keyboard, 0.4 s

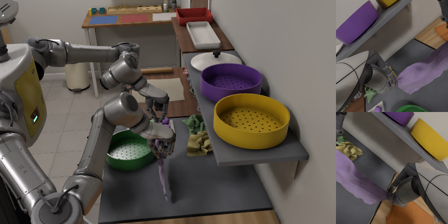R -36 680 812, 0 100 0, 99 0 17, 0, tips 17 42 133, 18 57 134, 7 49 68, -12 47 60. L -55 682 1027, 0 100 0, -100 0 0, 0, tips 17 -44 133, 18 -59 135, 7 -49 68, -11 -46 60. Base. Camera 919, -1 54 84, 100 3 0

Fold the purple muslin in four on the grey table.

R> a14 f9 s1 L> a14 f9 s1
